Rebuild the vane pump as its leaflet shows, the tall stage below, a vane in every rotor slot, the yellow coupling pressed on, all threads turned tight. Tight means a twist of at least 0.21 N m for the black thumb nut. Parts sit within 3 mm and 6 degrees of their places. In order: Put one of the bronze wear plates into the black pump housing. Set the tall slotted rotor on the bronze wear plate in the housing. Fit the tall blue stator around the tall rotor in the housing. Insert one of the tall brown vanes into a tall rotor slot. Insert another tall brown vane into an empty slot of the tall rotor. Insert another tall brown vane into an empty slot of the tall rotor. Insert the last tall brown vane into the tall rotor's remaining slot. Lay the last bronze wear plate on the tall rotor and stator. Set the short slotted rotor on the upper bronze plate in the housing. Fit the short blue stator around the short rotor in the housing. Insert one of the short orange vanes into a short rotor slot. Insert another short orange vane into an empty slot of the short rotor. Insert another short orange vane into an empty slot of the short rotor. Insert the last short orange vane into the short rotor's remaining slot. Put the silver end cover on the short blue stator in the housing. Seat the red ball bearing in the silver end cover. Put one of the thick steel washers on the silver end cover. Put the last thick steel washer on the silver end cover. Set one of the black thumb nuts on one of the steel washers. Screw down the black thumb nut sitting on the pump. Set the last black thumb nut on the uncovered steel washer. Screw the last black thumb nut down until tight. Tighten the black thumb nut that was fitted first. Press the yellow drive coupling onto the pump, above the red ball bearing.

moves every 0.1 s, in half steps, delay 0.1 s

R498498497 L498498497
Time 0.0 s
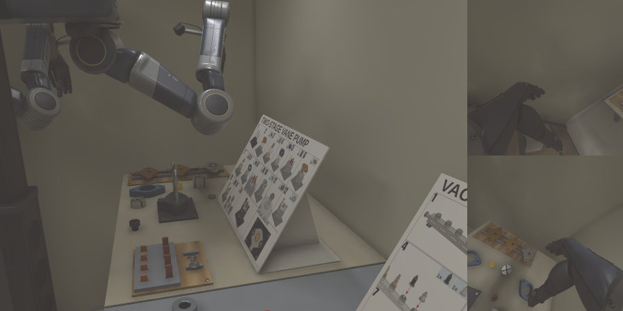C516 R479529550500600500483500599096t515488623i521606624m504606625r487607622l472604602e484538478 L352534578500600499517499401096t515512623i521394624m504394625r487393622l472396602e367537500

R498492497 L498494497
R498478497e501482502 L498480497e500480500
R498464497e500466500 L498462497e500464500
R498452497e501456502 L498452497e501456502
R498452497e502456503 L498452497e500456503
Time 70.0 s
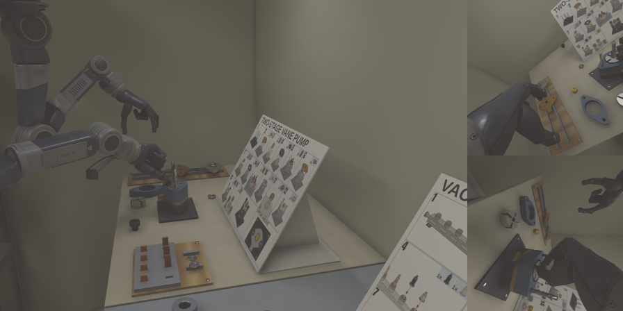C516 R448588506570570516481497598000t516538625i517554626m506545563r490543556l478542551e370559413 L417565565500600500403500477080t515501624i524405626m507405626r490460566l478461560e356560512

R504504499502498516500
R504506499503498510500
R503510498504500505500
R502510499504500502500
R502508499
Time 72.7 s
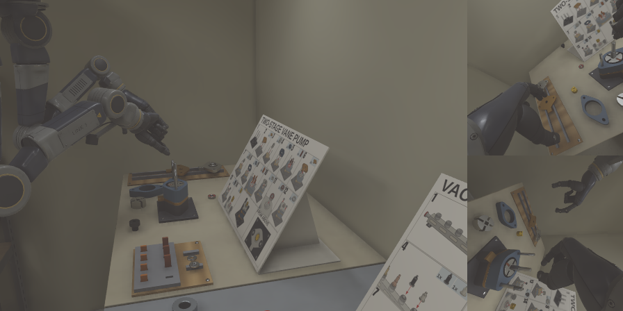C516 R449566506564574519480492598004t515533624i516560626m506544568r490541561l478539556e389560410 L417565565500600500403500477080t515501624i524405626m507405626r490460566l478461560e356560512

Rr500501503l500500502e524496495
Rm500501502r500500502
Rl500500501
Rm500500501l500500501
R504498495501502502500r500499501
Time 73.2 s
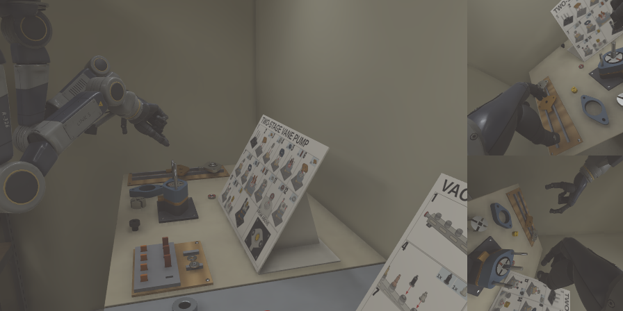C516 R449561506564574519480492598004t515533624i516560626m506544574r490541565l478539559e396559409 L417565565500600500403500477080t515501624i524405626m507405626r490460566l478461560e356560512

R513496485501508504500
R527494469502518509500
R540494454504528515500e491502504
R551494438505536519500e488504507
R556492422505544524500e490502507
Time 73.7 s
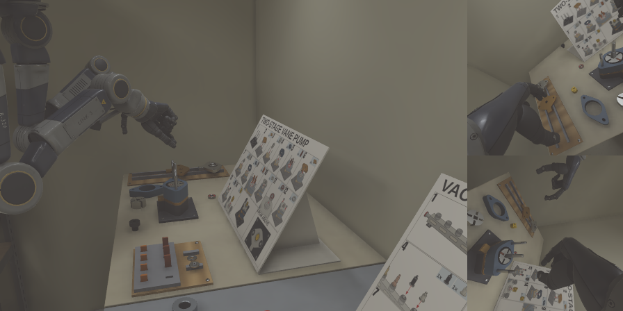C516 R456561498559580511497489599004t515533624i516560626m506543575r490540566l478539559e395559409 L417565565500600500403500477080t515501624i524405626m507405626r490460566l478461560e356560512

R558492405508552527500e492502506
R555494395509556528500e490502507
R548496385512560529500e490502507
R539496380512564529500e490502507
R528498375515564529500e492502509
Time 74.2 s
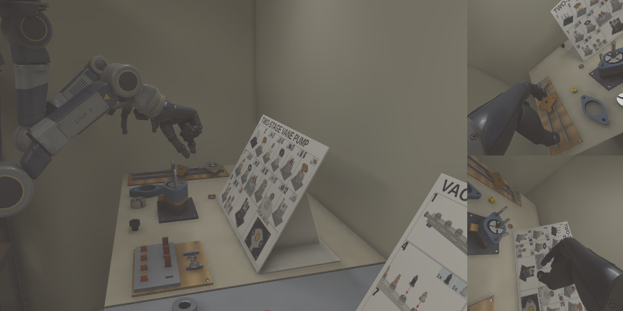C516 R471560469536593494551486585004t515533624i516560626m506543575r490540566l478539559e392560411 L417565565500600500403500477080t515501624i524405626m507405626r490460566l478461560e356560512

R515500381516562528500e492500509
R506502390514560525500e493500508
R498502401513554523500e496500508
R490504414510548520500e498500507
R488502431509540516500e496500505
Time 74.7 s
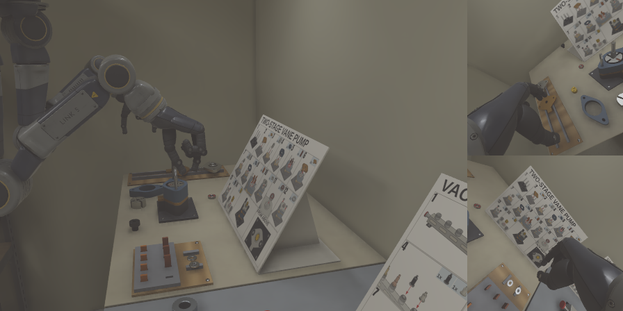C516 R473561438508600496591494542004t515533624i516560626m506543575r490540566l478539559e389560413 L417565565500600500403500477080t515501624i524405626m507405626r490460566l478461560e356560512

R490502450508530511500
R491502469505518506500
R495500484500508503500
R496498495498502501500
R498498501
